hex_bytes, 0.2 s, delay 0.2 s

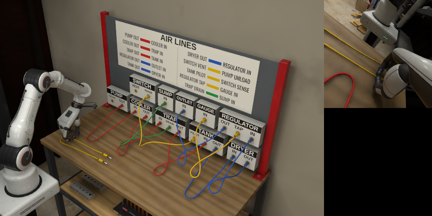R -520 1251 1656, 0 100 0, -60 0 -80, 0, tips 24 56 156, 26 75 158, 9 64 89, -14 61 79, -31 59 72. Base. Camera 1251, 0 53 85, 100 0 0

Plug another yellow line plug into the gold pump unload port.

7FC7FD7F3800800800D897F472580E7E68F480F8017E589B8028018478087CC85E800800800
